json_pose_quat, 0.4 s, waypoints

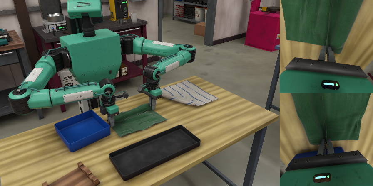R 520 -113 21, 0 0 -100, 100 5 0, 7. L 505 152 20, 1 0 -100, -100 -7 -1, 8. Base. Camera 1462 -489 736, -76 44 -48, 53 85 -4
{"right": {"position": [0.520, -0.113, 0.021], "rotation": [0.000, 0.688, 0.726, 0.002], "gripper": 0.007}, "left": {"position": [0.505, 0.152, 0.020], "rotation": [0.001, -0.733, 0.681, -0.003], "gripper": 0.008}, "base": [0.000, 0.000, 0.000]}

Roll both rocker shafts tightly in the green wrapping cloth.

{"right": {"position": [0.509, -0.094, 0.049], "gripper": 0.010}, "left": {"position": [0.497, 0.131, 0.049], "rotation": [0.002, -0.729, 0.685, -0.002], "gripper": 0.011}}
